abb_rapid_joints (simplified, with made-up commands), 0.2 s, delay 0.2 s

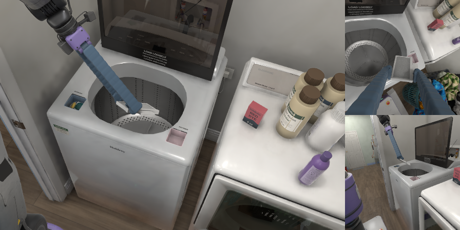R joints -11 17 119 -37 55 72, 573 -104 142, 2 -50 -87, -59 -70 39, 81. Torso joints 100. Camera -91 -329 985, 61 5 -79, 20 -98 9
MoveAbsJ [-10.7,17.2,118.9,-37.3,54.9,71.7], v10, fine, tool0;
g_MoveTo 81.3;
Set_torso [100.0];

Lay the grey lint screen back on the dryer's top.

MoveAbsJ [-4.6,19.9,121.5,-48.2,53.5,91.4], v300, fine, tool0;
g_MoveTo 71.6;
